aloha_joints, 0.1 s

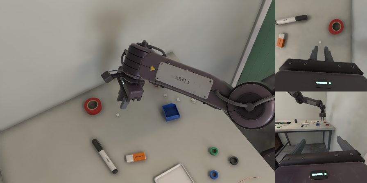R joints 61 44 -121 73 34 61 -116, 452 -83 110, -7 100 -7, 99 8 10, 110. L joints 19 54 6 48 -60 -58 -56, 420 709 66, -2 36 -93, 100 5 0, 22. Torso joints 801. Camera -51 748 825, 54 -11 -83, -30 -95 -7
[0.340, 0.946, 0.102, 0.838, -1.053, -1.017, -0.979, 0.20, 1.072, 0.771, -2.111, 1.269, 0.601, 1.062, -2.027, 1.00, 0.801]

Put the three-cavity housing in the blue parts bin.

[0.419, 0.925, 0.057, 0.715, -0.945, -1.042, -1.004, 0.20, 1.071, 0.771, -2.110, 1.267, 0.602, 1.063, -2.026, 1.00, 0.801]
